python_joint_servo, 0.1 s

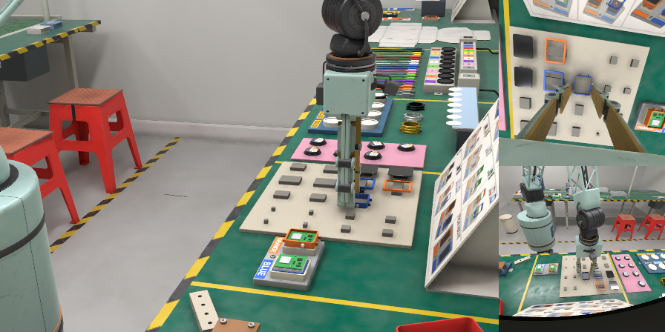R joints 56 42 115 0 23 33, 413 -578 837, 0 0 -100, -100 0 0, 56. Torso joints 113. Camera -788 -753 1371, 89 28 -37, 28 -96 -4
arm.servo_j([0.985, 0.736, 2.008, 0.001, 0.397, 0.584])
arm.gripper.move(0.056)
torso.move(0.113)

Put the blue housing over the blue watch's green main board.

arm.servo_j([0.985, 0.737, 2.009, 0.001, 0.395, 0.584])
arm.gripper.move(0.042)
